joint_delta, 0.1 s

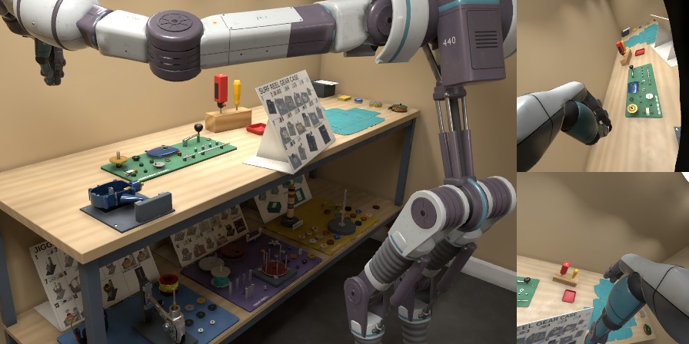R joints 120 21 -63 112 70 -114 81, 597 68 567, 0 0 -100, 100 0 0, 119, tips 21 -14 152, 30 130 154, 6 130 155. L joints 19 82 26 53 105 -92 -69, 474 914 324, 2 -2 -100, -84 54 -2, 0, tips 21 -53 152, 33 -66 154, 8 -64 153. Torso joints 499. Base. Camera -923 989 584, 83 -42 -37, -44 -90 3

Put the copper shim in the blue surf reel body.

R500500500500501499500500t500500500 L444433645530413438468500t502491497i499505498m500503498 B500500500
